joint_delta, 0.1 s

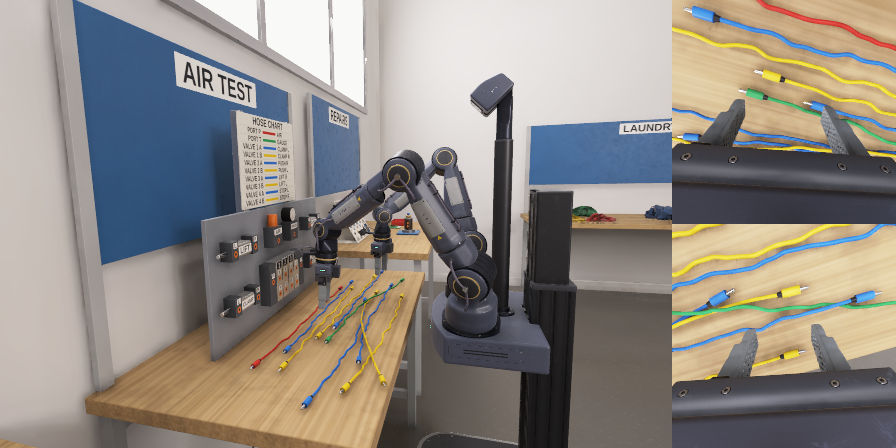R joints -11 16 -7 117 -30 50 35, 392 -232 110, 4 -7 -100, -21 -98 6, 57. L joints -15 32 -7 96 -25 55 34, 492 179 110, 5 6 -100, 18 -98 -5, 82. Torso joints 469. Base. Camera 98 1299 511, 30 -95 -14, -96 -29 -3

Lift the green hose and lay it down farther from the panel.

R486487467521455485601469 L468498468518481482595460 B500500500
